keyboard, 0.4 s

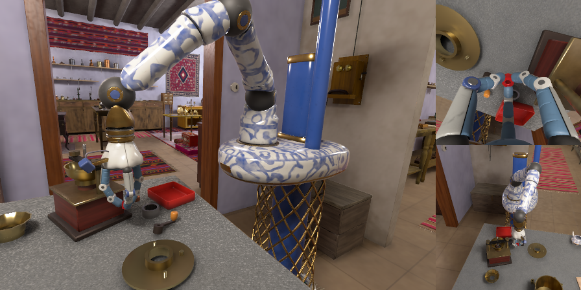R -213 260 514, 2 100 0, -58 1 82, 15, tips 0 -15 146, 13 7 146, -15 8 146. Base. Camera 1140, 1 22 98, 100 -4 0

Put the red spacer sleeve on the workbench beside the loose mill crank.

> d2 f64 s1 x15 thumb 0 -4 3 index 5 3 4 middle -5 3 4
